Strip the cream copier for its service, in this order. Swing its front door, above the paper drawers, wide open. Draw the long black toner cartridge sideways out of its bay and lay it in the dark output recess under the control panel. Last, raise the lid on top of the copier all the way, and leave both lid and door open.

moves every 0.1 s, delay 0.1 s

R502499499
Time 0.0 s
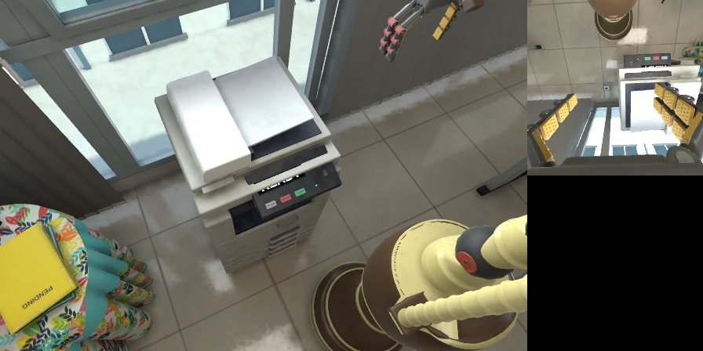C563 R586634408501600500409501458132e629587315

R502500499
R502505499e498507503
R502512499e498515503
R502519499e498521504
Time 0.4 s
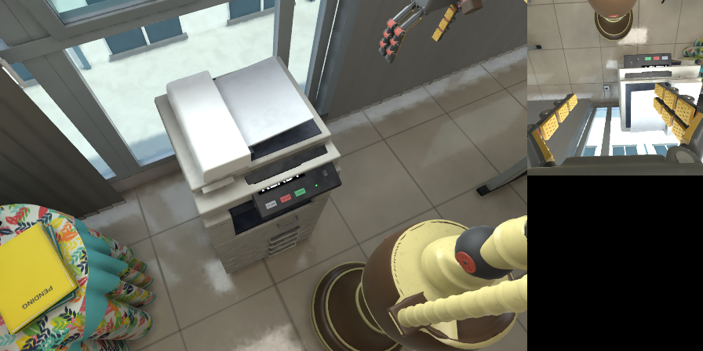C563 R586637407501600500409501458132e629589315

R502523500e499522503
R502524500e499522503
R502523499e499522502
R502520498e499522502
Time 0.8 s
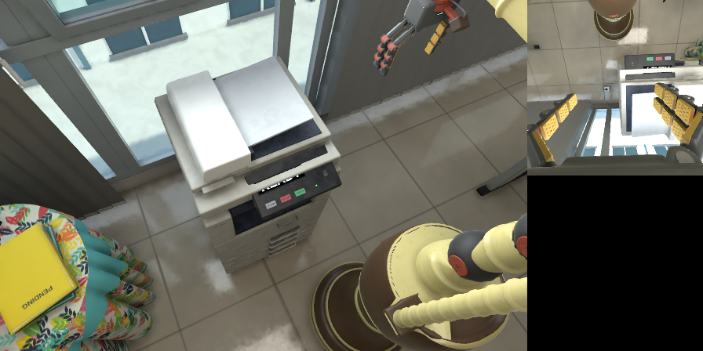C563 R586648408501600500409501458132e629599315

R502519498e499522503
R502519499e498522504
R501520500e498522504
R501519500e498522504
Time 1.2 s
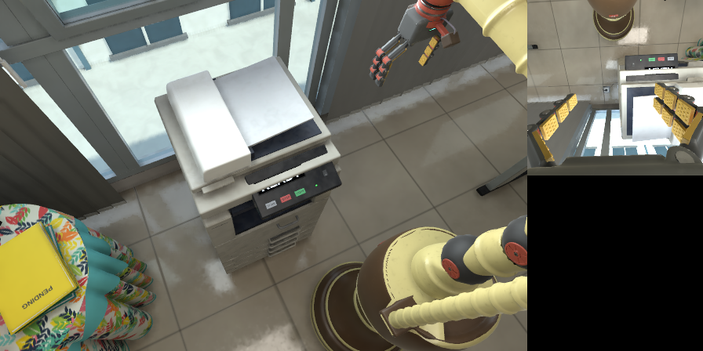C563 R586657408501600500409501458132e629608315

R502519499e499522503
R502521499e499522502
R502521499e499522503
R502520499e499522503
